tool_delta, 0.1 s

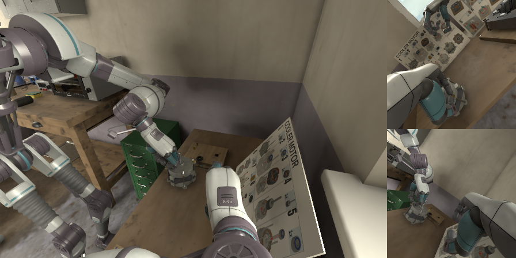R 47 366 295, 7 82 56, 10 -57 82, 19, tips 24 31 133, 25 86 135, 8 54 93. L -118 457 511, 9 98 16, -86 0 52, 0, tips 24 -45 133, 27 -70 135, 9 -54 88. Base. Camera 535, -2 51 86, 100 4 0

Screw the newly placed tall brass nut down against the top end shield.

R500500500t500499500i500500500m500501500 L500499501508500544500t501496499i500503499m500500497 B500500500
